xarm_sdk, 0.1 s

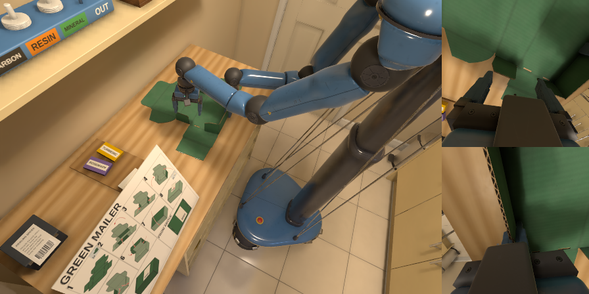R 451 -46 16, -3 0 -100, 100 2 -3, 7. L 600 91 96, -2 1 -100, -95 -31 2, 94. Base. Camera 246 745 889, 15 -55 -82, -92 -38 9
right.set_servo_cartesian([451.4, -45.6, 16.0, -178.5, 0.0, 91.0])
right.set_gripper_position(64)
left.set_servo_cartesian([600.2, 90.7, 95.7, 179.1, 0.7, -72.2])
left.set_gripper_position(847)
base.move(0.0, 0.0, 0.0)

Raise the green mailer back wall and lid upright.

right.set_servo_cartesian([450.5, -45.7, 14.0, -178.0, -0.1, 91.0])
right.set_gripper_position(46)
left.set_servo_cartesian([620.4, 91.2, 85.3, 180.1, 0.4, -85.2])
base.move(0.0, 0.1, 0.0)
